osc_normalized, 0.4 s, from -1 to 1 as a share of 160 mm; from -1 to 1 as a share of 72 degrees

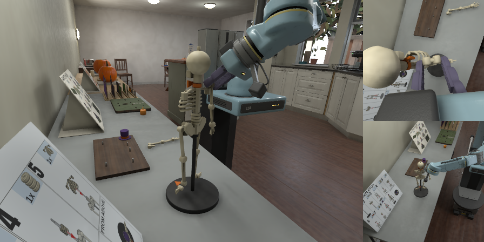R 509 -478 300, -57 -49 -66, -43 86 -27, 31. Camera 931 -744 363, -86 40 -31, 41 91 2

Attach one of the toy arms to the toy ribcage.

[0.000, -0.001, -0.007, 0.000, 0.000, 0.000, -0.14]
